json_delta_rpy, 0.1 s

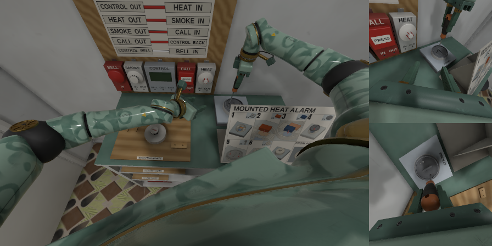R 465 -457 1074, -2 0 -100, -78 63 1, 33. L 426 -230 1065, 32 -81 -50, -93 -36 0, 54. Base. Camera 91 -27 1512, 50 -21 -84, -38 -92 0

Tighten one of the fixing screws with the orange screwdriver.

{"right": {"position": {"x": 0.3, "y": -0.2, "z": -0.5}, "rotation": {"roll": 0.2, "pitch": -0.1, "yaw": 12.8}, "grip": 0.21}}
